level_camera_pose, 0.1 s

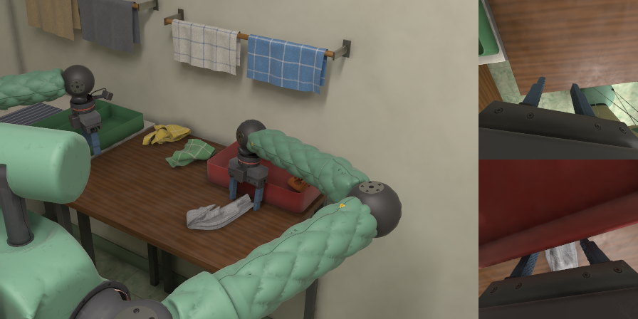R 30 888 1363, -8 99 -9, 78 0 -63, 80. L -420 752 1434, 7 100 5, 59 0 -81, 50. Camera 903, 1 48 88, 100 -2 0
R508722591492599491578500437080 L395688608507600505559500419050

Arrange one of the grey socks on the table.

R507723591
